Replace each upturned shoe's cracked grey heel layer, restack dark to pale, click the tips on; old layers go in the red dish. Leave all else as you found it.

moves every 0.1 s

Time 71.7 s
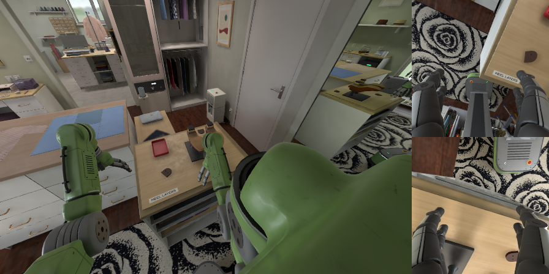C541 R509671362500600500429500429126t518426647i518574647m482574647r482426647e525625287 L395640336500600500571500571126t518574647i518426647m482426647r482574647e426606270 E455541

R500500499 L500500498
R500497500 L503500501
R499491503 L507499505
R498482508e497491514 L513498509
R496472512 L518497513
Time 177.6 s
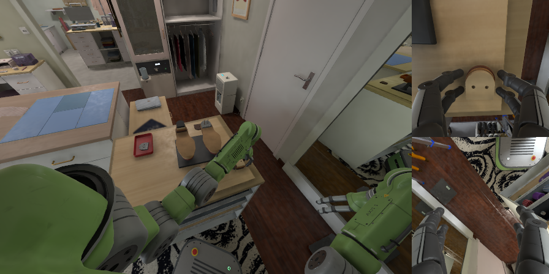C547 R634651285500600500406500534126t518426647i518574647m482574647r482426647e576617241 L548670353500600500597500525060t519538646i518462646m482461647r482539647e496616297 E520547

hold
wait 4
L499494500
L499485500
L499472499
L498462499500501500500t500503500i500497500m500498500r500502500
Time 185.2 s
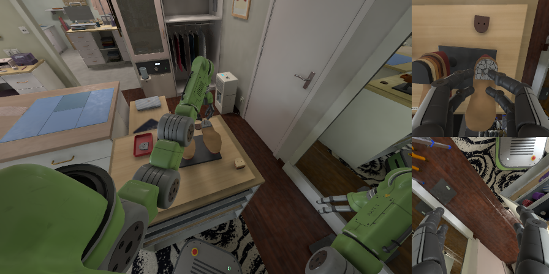C547 R634651285500600500406500534126t518426647i518574647m482574647r482426647e576616241 L499622399500600500596500529029t519523647i518478647m482478647r482521647e479581327 E520547

L506502500500502500500t500518500i500481500m500480500r500520500
L506503500500502500500i500486500
L505503499500502500500
L505502499501502500500
hold
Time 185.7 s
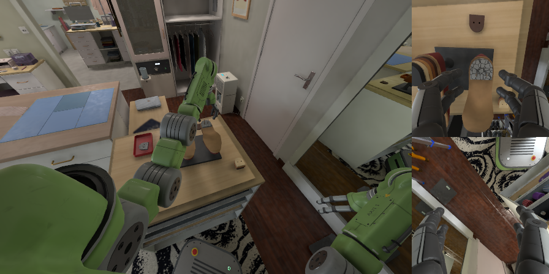C547 R634651285500600500406500534126t518426647i518574647m482574647r482426647e576616241 L502623400500600500597500525065t519541647i518460647m482459647r482541647e480581328 E520547

L500501499500501499500
hold
L499501499500500500500
hold
hold
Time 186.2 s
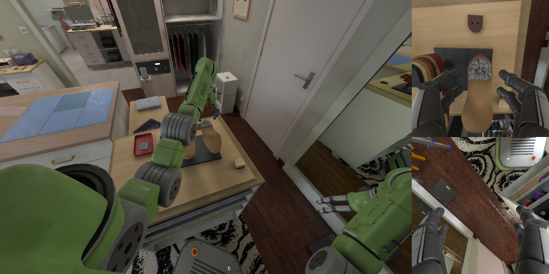C547 R634651285500600500406500534126t518426647i518574647m482574647r482426647e576616241 L503623400500600500597500524065t519541647i518459647m482459647r482541647e481581328 E520547

L499500498
hold
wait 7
L499508499
L499516499
L499523499
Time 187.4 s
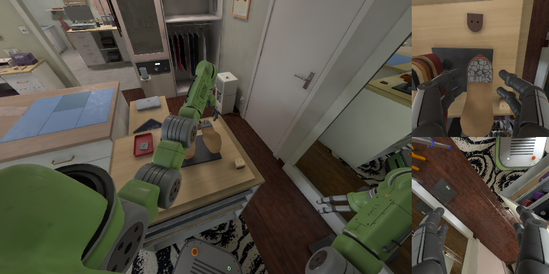C547 R634651285500600500406500534126t518426647i518574647m482574647r482426647e576616241 L503627400500600500597500524066t519541647i518459647m482459647r482541647e480583328 E520547

L498526499t500497500i500503500m500503500r500497500
L499522499t500495500i500505500m500505500r500495500
L499516499
L499509498t500495500i500505500m500505500r500495500
Lt500495500i500505500m500505500r500495500
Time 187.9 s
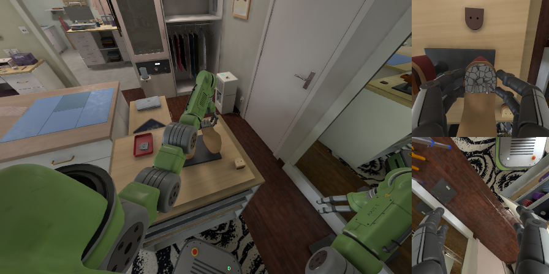C547 R634651285500600500406500534126t518426647i518574647m482574647r482426647e576616241 L502636400500600500597500524055t519535647i518464647m482463647r482537647e480590327 E520547

Lt500495500i500506500m500505500r500495500
Lt500495500i500506500m500501500r500495500
Lt500497499i500505499m500505499r500495499
Lt500493498i500511497m500512497r500489497
Lt500489497i500518495m500519496r500482496
Lt500488497i500518495r500482496
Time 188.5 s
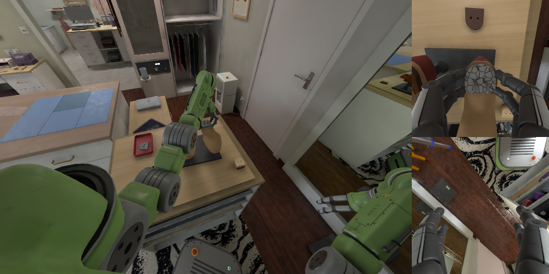C547 R634651285500600500406500534126t518426647i518574647m482574647r482426647e576616241 L502636400500600500597500524048t519532646i518468646m482466646r482535646e480590327 E520547

Li500517496
hold
L500500499
L499497499
L499492499
L499488499
L499487499
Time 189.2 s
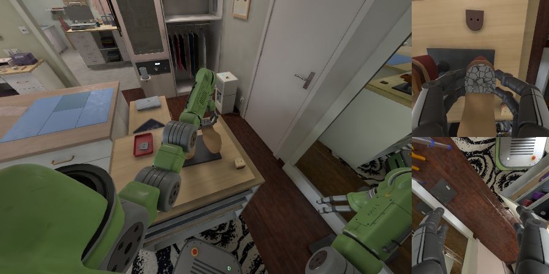C547 R634651285500600500406500534126t518426647i518574647m482574647r482426647e576616241 L502634400500600500597500524048t519532646i518468646m482466646r482534646e480588327 E520547

L499487498
L499486499
L500487499
L499488499
L494486498500498500500
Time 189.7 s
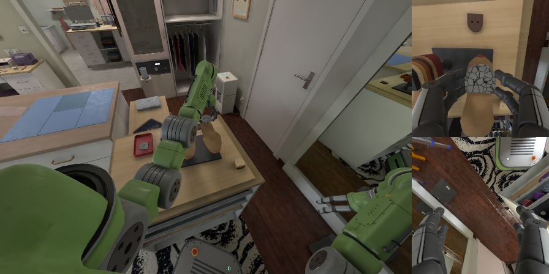C547 R634651285500600500406500534126t518426647i518574647m482574647r482426647e576616241 L502626400500600500597500524048t519532646i518468646m482466646r482534646e480582328 E520547

L488487497500496500500
L478492495500492500500
L466498494500488500500
L454501493500483500500
L446501492499480500500
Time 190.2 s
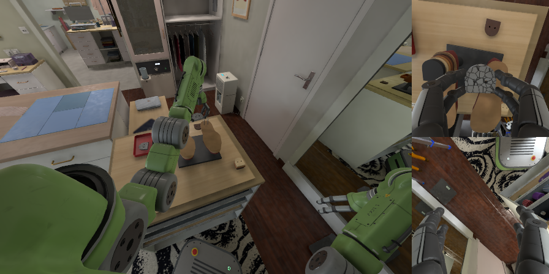C547 R634651285500600500406500534126t518426647i518574647m482574647r482426647e576616241 L491621398500600501592500539048t519532646i518468646m482466646r482534646e472583325 E520547

L441501491499479500500
L440501491500478500500
L440502491500477500500
L441505491499477500500
L443514492499477501500
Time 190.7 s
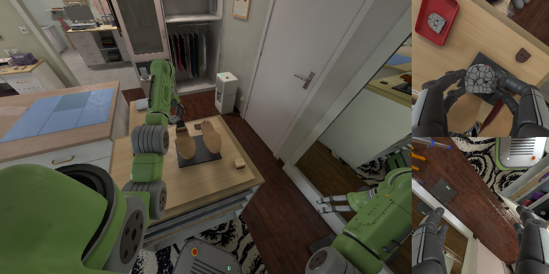C547 R634651285500600500406500534126t518426647i518574647m482574647r482426647e576616241 L459622394501600500568499573048t519532646i518468646m482466646r482534646e457586320 E520547

L446524492500477501500
L451533493500477501500e478519495
L455538493500478500500e480517494
L456541493500478500500
L457541493500477501500
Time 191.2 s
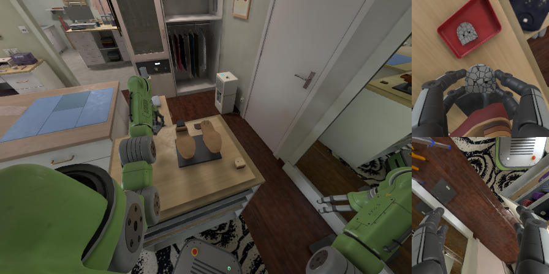C547 R634650285500600500406500534126t518426647i518574647m482574647r482426647e576616241 L428639390501600500526500596048t519532646i518468646m482466646r482534646e445597317 E520547

L458540493500478501500
L460539494500480501500
L466533495501482500500
L472526495501485500500
L481517496500490501500
